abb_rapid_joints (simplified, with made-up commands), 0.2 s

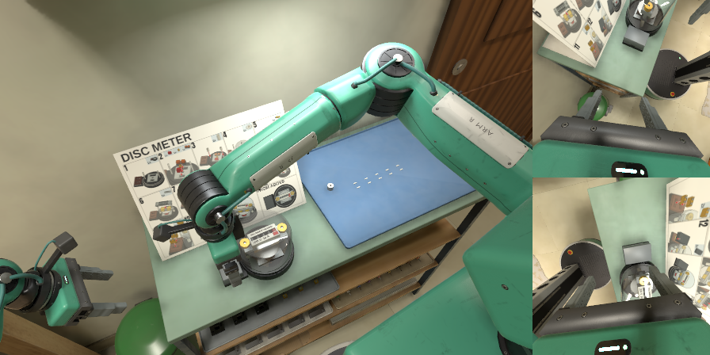R joints 107 -10 -99 89 -72 79 11, 432 206 151, 0 0 -100, 100 -10 0, 100. L joints 116 86 -113 108 -61 78 -64, 482 434 157, 6 -50 -86, -99 -13 0, 71. Torso joints 595. Base. Camera 109 242 763, 59 -26 -76, -48 -87 -7
T_ROB_R: MoveAbsJ [107.3,-10.0,-99.2,88.6,-72.5,78.6,11.0], v10, fine, tool0;
T_ROB_R: g_MoveTo 100.1;
T_ROB_L: MoveAbsJ [115.7,86.4,-113.3,107.6,-60.8,77.8,-64.3], v10, fine, tool0;
T_ROB_L: g_MoveTo 71.0;
Set_torso [595.3];
Set_base [0.0,0.0,0.0];

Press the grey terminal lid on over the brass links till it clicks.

Stop;
